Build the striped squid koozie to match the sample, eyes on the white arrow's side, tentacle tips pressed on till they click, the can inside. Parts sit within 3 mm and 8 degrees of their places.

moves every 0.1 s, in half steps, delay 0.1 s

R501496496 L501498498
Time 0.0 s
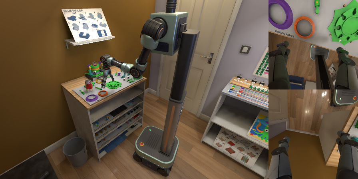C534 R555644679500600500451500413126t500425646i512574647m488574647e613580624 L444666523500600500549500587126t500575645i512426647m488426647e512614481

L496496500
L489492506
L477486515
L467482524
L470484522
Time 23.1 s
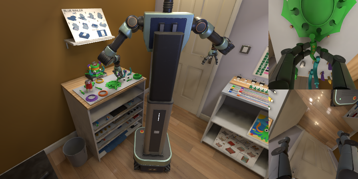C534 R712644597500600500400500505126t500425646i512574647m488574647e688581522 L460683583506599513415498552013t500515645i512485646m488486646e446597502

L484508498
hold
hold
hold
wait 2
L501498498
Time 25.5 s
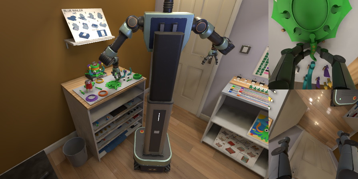C534 R712644597500600500400500505126t500425646i512574647m488574647e688581522 L457687584503600509414498551013t500515645i512485646m488486646e451602505

L501512503490500505500
L499510502492500503500
L501508498t500482492
L501504498
L499502497
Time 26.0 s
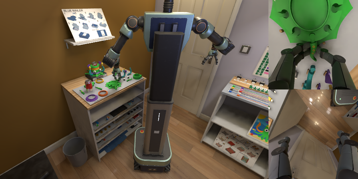C534 R712644598500600500400500505126t500425646i512574647m488574647e688581522 L457690584499600502414499551013t500516645i512485646m488486646e456606508

hold
hold
Lt500487495i500511496m500511496
Lt500495499i500504499m500504499
Lt500501500i500499500m500499500
Lt500502500i500498500m500498500
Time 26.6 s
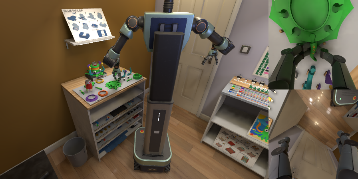C534 R712644597500600500400500505126t500425646i512574647m488574647e688581522 L457690584499600502414499551014t500517646i512485646m488486646e456606508

Lt500503500i500497500m500497500
Li500497500m500497500
hold
Lt500501499
Li500498500
Li500498500
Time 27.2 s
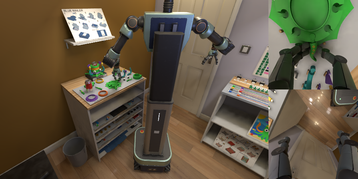C534 R712644597500600500400500505126t500425646i512574647m488574647e688581522 L457690584499600502414499551022t500520645i512481646m488482646e456606508

Li500498500
Li500499500
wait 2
L501492498i500501500
L503486499
L514474501m500499500
L532462506t500501501i500499501m500498500
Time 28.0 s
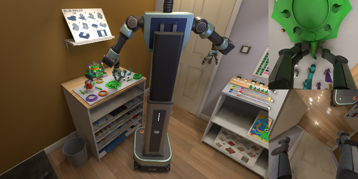C534 R712644597500600500400500505126t500425646i512574647m488574647e688581522 L459688584499600502414499551022t500520645i512481646m488481646e455605507

L564458512498496499500
L591460519498494499500
L606464527500492500500
L605466535500490500500
L595466555498488499500
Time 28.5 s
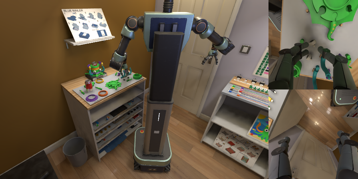C534 R712644597500600500400500505126t500425646i512574647m488574647e688581522 L482677591500600501411499545025t500521646i512480647m488480646e474616511

L578466574498488499500
L553466594498490499500
L527468605500490500500
L506472604501492498500
L497474595501492498500
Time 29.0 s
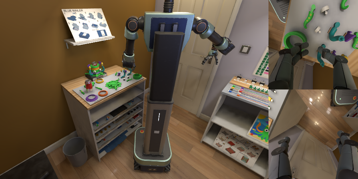C534 R712645598500600500400500505126t500425646i512574647m488574647e688581522 L495669617500600500407500536025t500521646i512480647m488480646e492618537

L496480576
L497486557500496500500
L497492540
L498498523
L499500508
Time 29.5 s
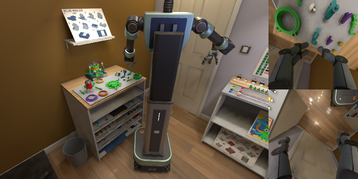C534 R712644597500600500400500505126t500425646i512574647m488574647e689581521 L495666631500600499406500533025t500521646i512480647m488480646e493613552

hold
L496498499
hold
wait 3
L496500499
hold
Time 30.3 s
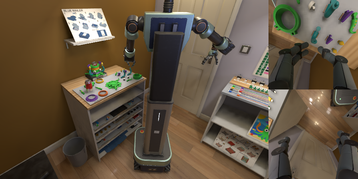C534 R712644597500600500400500505126t500425646i512574647m488574647e689581521 L495666632500600500406500533025t500521646i512480647m488480646e493613552

L496498499
hold
hold
L497510497t500502500i500498500m500498500
L497526497
L498546495
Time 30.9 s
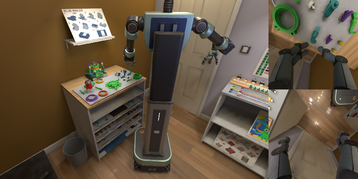C534 R712644597500600500400500505126t500425646i512574647m488574647e689581521 L494668632500600500406500533026t500522646i512479647m488479646e493613552

L497558497
L497556497
L498544499503500499500
L499528497
L499516497
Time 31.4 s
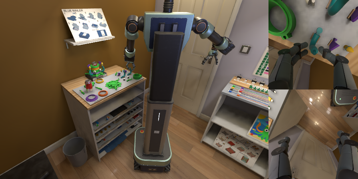C534 R712644598500600500400500505126t500425646i512574647m488574647e689581521 L494682632501600500406501533028t500523646i512478647m488478646e494613552

hold
hold
hold
Lt500494500i500505500m500505500
hold
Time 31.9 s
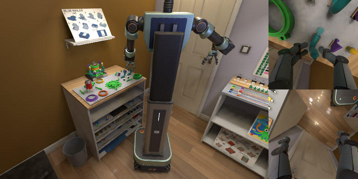C534 R712644597500600500400500505126t500425646i512574647m488574647e689581521 L494683632501600500406500533027t500522646i512478647m488478646e494613552

Li500505500
Lt500494500i500505500m500505500
Lt500494500i500505500m500505500
Lt500494500i500505500m500505500
Lt500499500i500505500m500501500
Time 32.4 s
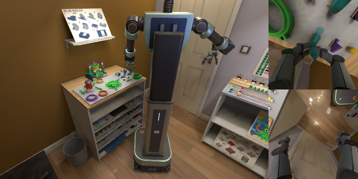C534 R712644597500600500400500505126t500425646i512574647m488574647e689581521 L494683632501600500406500533011t500514646i512486647m488485647e494613552

Lt500498500i500501500m500501500
Lt500491496i500505497m500506497
Lt500484493i500510496m500512496
Li500510496
Lm500511496
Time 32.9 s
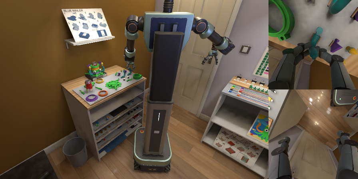C534 R712644597500600500400500505126t500425646i512574647m488574647e689581521 L494683632501600500406500533008t500512645i512487646m488486647e494613552

Li500510496
hold
Lt500487494
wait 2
L499494497
L499486497
L497470497
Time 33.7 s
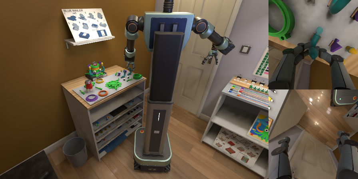C534 R712644597500600500400500505126t500425646i512574647m488574647e689581521 L494682632501600501406500533008t500512645i512487646m488486647e494613552

L499458491500502500500
L507462466500506500500
L514474437501508498500
L521484409501512496500t500486493m500512495
L524492391504518495500t500484492i500512495m500514494
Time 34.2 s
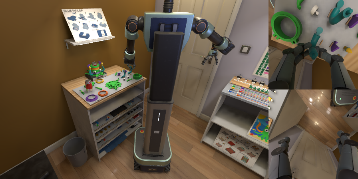C534 R712644598500600500400500505126t500425646i512574647m488574647e689581521 L497674620502600502408501539008t500512645i512487646m488486647e494618539

L517498382505522493500t500482491i500514494m500515494
L501500382503524493500
L472502392501524492500
L442504397501526492500
L418502418503524493500
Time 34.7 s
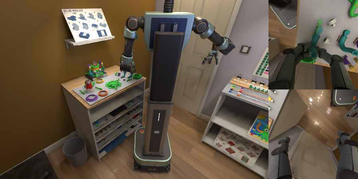C534 R712645597500600500400500505126t500425646i512574647m488574647e688581522 L495674589508600504419504559008t500511645i512487646m488486646e480617508

L407500435503520493500
L411500448500516494500
L426502460500512496500
L442504468500508496500
L458504477501506498500
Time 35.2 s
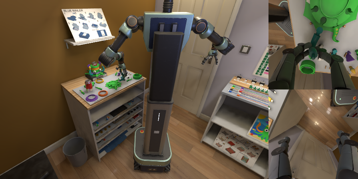C534 R712644597500600500400500505126t500425646i512574647m488574647e688581522 L473675576514599504429508570008t500511645i512487646m488486646e446596499

L475506486
L487506490
hold
L497500497
hold
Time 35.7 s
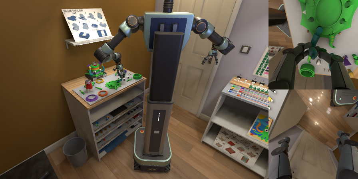C534 R712644597500600500400500505126t500425646i512574647m488574647e688581522 L470676574514599504430507571008t500511645i512487646m488486646e443592499

hold
L498502499498500499500
L500506500
L501506498
L499504497
L497502497
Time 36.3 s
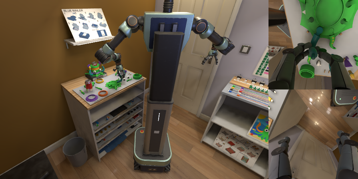C534 R712644597500600500400500505126t500425646i512574647m488574647e688581522 L470677574514599503430508571008t500511645i512487646m488486646e444594499

L497500497
L497502497499500502500m500516493
hold
L500504500498500506500
L504506501497500507500
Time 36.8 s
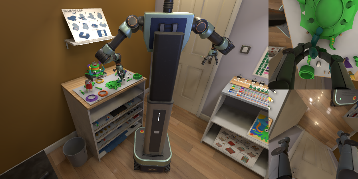C534 R712644597500600500400500505126t500425646i512574647m488574647e688581522 L470678574512599502429507571008t500511645i512488646m488486646e446596499

L503504499498500506500
hold
hold
L500504500498500506500
L504510500496500509500
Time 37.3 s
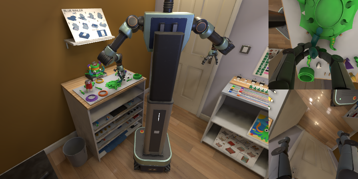C534 R712644597500600500400500505126t500425646i512574647m488574647e688581522 L470679574508600500429506570008t500511645i512488646m488486646e450599499

L506512500496500509500
L504510500497500507500
L501508498
L499506497
hold
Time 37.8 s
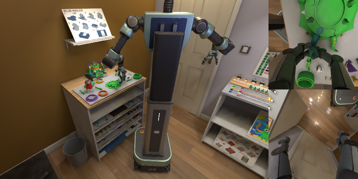C534 R712644597500600500400500505126t500425646i512574647m488574647e688581522 L471682575503600498429504570007t500511645i512488646m488486646e457604499

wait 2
Lt500491496i500507497m500508497
Lt500499500i500501500m500501500
Lt500501500i500499500m500499500
Lt500502500i500497500m500497500
Lt500503500i500496500m500497500
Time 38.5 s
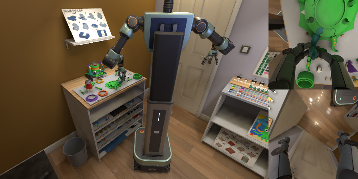C534 R712644597500600500400500505126t500425646i512574647m488574647e688581522 L471682575503600498429504570011t500513646i512486647m488484647e457605499

Lt500509500i500492500m500492500
Lt500509500i500492500
Li500495500m500497500
hold
hold
